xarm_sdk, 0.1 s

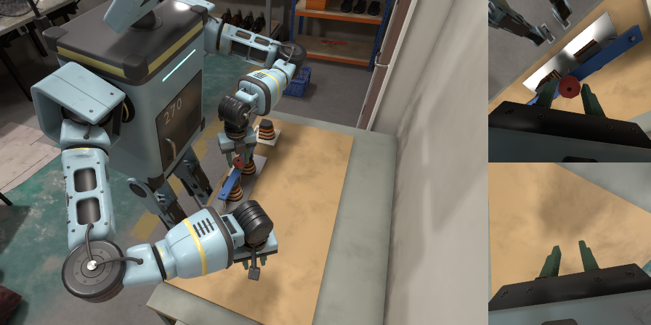R 420 -285 76, 0 0 -100, -82 -57 0, 35. L 262 0 133, 0 0 -100, 78 62 0, 46. Base. Camera 546 -603 840, -27 62 -73, 93 37 -4
right.set_servo_cartesian([419.7, -284.5, 76.1, -179.7, 0.0, -55.3])
right.set_gripper_position(273)
left.set_servo_cartesian([261.7, -0.1, 132.5, 179.9, 0.3, 128.5])
left.set_gripper_position(358)
base.move(0.0, 0.0, 0.0)

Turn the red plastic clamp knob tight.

right.set_servo_cartesian([419.3, -284.2, 75.2, -179.8, 0.1, -55.3])
left.set_servo_cartesian([260.7, 0.0, 132.5, 179.9, 0.3, 158.0])
base.move(-0.1, 0.0, 0.0)
